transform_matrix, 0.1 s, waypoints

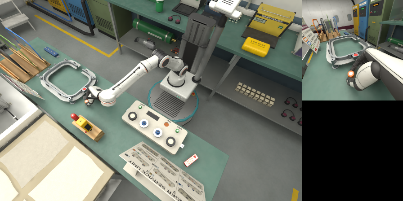R 753 -372 23, 50 -41 -77, -63 -78 0, 12, tips 21 43 176, 22 91 178, 9 62 105, -14 57 93, -30 55 84. Base. Camera 902 294 926, -41 -28 -87, -58 81 1
matrix: 0.598 -0.630 0.496 0.753 -0.482 -0.776 -0.406 -0.372 0.641 0.004 -0.768 0.023; gripper: 0.012; thumb: 0.021 0.043 0.176; index: 0.022 0.091 0.178; middle: 0.009 0.062 0.105; ring: -0.014 0.057 0.093; little: -0.030 0.055 0.084
base: 0.000 0.000 0.000

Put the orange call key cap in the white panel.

gripper: 0.000; thumb: 0.022 0.052 0.173; index: 0.024 0.079 0.174; middle: 0.009 0.061 0.100; ring: -0.014 0.057 0.090; little: -0.029 0.056 0.080
